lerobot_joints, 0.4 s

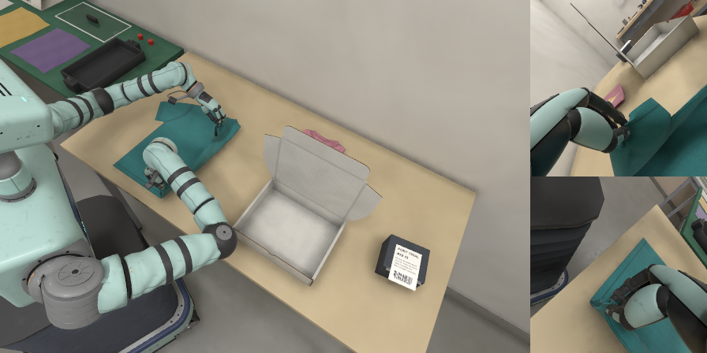R joints 78 21 -66 110 105 -96 15, 321 78 865, 11 -25 -96, -38 88 -28, 0, tips 14 36 102, 17 49 105, 2 45 104. L joints 48 48 -17 88 108 -78 -13, 591 199 911, 13 -24 -96, -49 83 -28, 0, tips 15 -38 101, 18 -49 105, 3 -42 102. Torso joints 202. Base. Camera 281 -523 1745, 33 44 -84, 84 -54 5
{"right_j1.pos": 78.0, "right_j2.pos": 20.6, "right_j3.pos": -66.5, "right_j4.pos": 109.6, "right_j5.pos": 105.3, "right_j6.pos": -95.8, "right_j7.pos": 15.4, "right_grip.pos": 0, "right_thumb_x.pos": 14.5, "right_thumb_y.pos": 36.1, "right_thumb_z.pos": 102.2, "right_index_x.pos": 17.5, "right_index_y.pos": 48.7, "right_index_z.pos": 105.2, "right_middle_x.pos": 2.4, "right_middle_y.pos": 45.4, "right_middle_z.pos": 103.8, "left_j1.pos": 47.8, "left_j2.pos": 47.6, "left_j3.pos": -17.4, "left_j4.pos": 88.1, "left_j5.pos": 107.8, "left_j6.pos": -77.5, "left_j7.pos": -13.2, "left_grip.pos": 0, "left_thumb_x.pos": 14.5, "left_thumb_y.pos": -38.4, "left_thumb_z.pos": 101.5, "left_index_x.pos": 17.8, "left_index_y.pos": -48.9, "left_index_z.pos": 105.4, "left_middle_x.pos": 2.9, "left_middle_y.pos": -42.2, "left_middle_z.pos": 102.4, "t1.pos": 201.6, "forward.pos": 0.0, "left.pos": 0.0, "turn_left.pos": 0.0}

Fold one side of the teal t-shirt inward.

{"right_j1.pos": 78.8, "right_j2.pos": 20.0, "right_j3.pos": -67.1, "right_j4.pos": 109.2, "right_j5.pos": 105.4, "right_j6.pos": -96.2, "right_j7.pos": 16.3, "right_grip.pos": 0, "right_thumb_x.pos": 17.0, "right_thumb_y.pos": 61.2, "right_thumb_z.pos": 87.9, "right_index_x.pos": 16.1, "right_index_y.pos": 27.5, "right_index_z.pos": 94.8, "right_middle_x.pos": 3.6, "right_middle_y.pos": 37.6, "right_middle_z.pos": 99.7, "left_j1.pos": 46.8, "left_j2.pos": 47.7, "left_j3.pos": -16.4, "left_j4.pos": 88.1, "left_j5.pos": 108.8, "left_j6.pos": -77.3, "left_j7.pos": -14.6, "left_grip.pos": 0, "left_thumb_x.pos": 16.8, "left_thumb_y.pos": -60.7, "left_thumb_z.pos": 88.6, "left_index_x.pos": 16.3, "left_index_y.pos": -26.7, "left_index_z.pos": 94.3, "left_middle_x.pos": 3.7, "left_middle_y.pos": -37.3, "left_middle_z.pos": 99.8, "t1.pos": 201.6, "forward.pos": 0.0, "left.pos": 0.0, "turn_left.pos": 0.0}
